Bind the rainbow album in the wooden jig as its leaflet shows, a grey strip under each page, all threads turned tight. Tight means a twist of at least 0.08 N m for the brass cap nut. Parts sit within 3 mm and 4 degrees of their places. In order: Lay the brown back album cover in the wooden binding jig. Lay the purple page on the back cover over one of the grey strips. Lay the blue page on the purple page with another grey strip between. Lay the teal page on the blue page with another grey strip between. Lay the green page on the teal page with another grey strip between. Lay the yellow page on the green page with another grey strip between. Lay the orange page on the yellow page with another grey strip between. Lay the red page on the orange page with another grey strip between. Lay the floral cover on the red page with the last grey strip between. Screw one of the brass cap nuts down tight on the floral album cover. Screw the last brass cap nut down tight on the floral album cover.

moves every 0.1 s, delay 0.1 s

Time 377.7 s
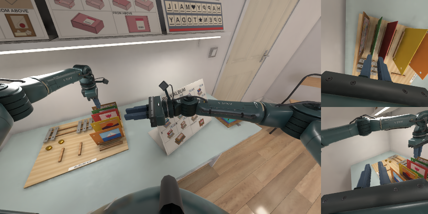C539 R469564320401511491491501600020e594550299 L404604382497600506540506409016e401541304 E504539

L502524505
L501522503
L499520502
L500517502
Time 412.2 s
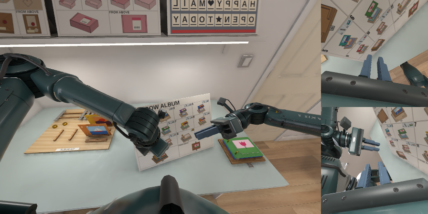C539 R531582309408533480510570571020e625540264 L494597308508595529575513435016e418526312 E504539

B496541495
B496540495
B496540496
B496539496
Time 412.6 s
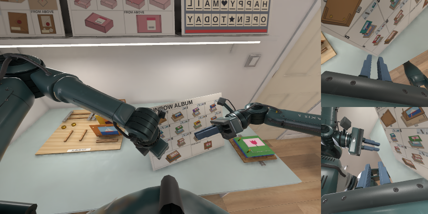C539 R531582309408533480510570571020e625540264 L495597308508595529575513435016e418526311 E504539

B496538496
B496537496
B497536496
B497534496
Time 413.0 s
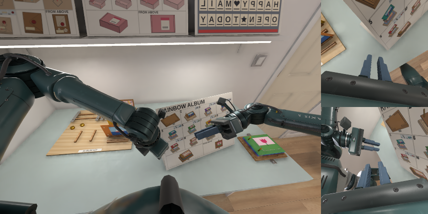C539 R531582309408533480510570571020e625540264 L495597308508595529575513435016e418526312 E504539

B497533496
B497531497
B497530497
B497528497
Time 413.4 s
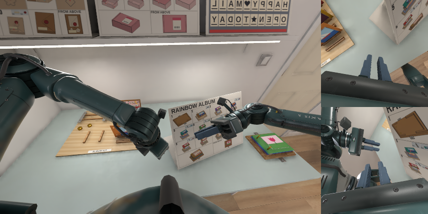C539 R531582309408533480510570571020e625540264 L495597308508595529575513435016e418526312 E504539

B497526497
B498524497
B498522497
B498520498
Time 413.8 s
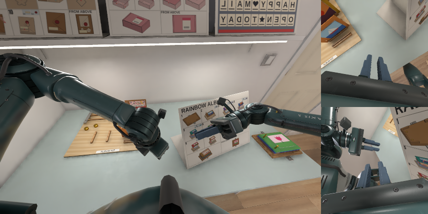C539 R531582309408533480510570571020e626540264 L495597308508595529575513435016e419526312 E504539

B498517498
B498515499
B499513499
B499510499
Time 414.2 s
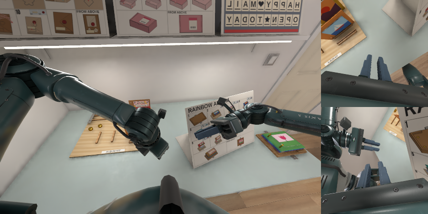C539 R531582309408533480510570571020e626540265 L495597308508595529575513435016e419526312 E504539

B499508499
B499505499
B500503499
hold
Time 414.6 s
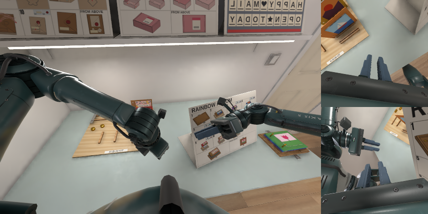C539 R532582309408533480510570571020e627540265 L495597308508595529575513435016e420526312 E504539

hold
hold
R500500500
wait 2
R497492504503499500500 L496501508499503501500
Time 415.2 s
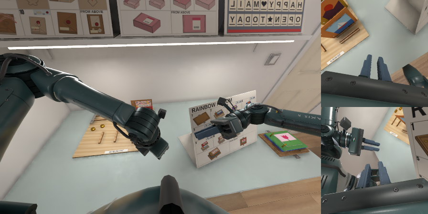C539 R531582309408533480510570571020e627540265 L495597308508595529575513435016e420526311 E504539

R493482509507498500500 L491502519498507502500
R487469516512496499500 L484503532496511503500
R482460521515495499500 L480503542495515504500
R480458524517494499500 L477504548495517504500
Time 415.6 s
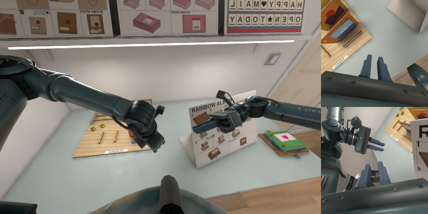C539 R529575313408535481508563578020e625537267 L491598316508596525568513428016e414527310 E504539

R479462526518494500500e483480523 L476504550495518504500
R477472529518494500500e479484527 L477504550495518504500e491503496
R474484532518494500500 L477503550495518505500
R471499536518494500500 L477503549495518505500
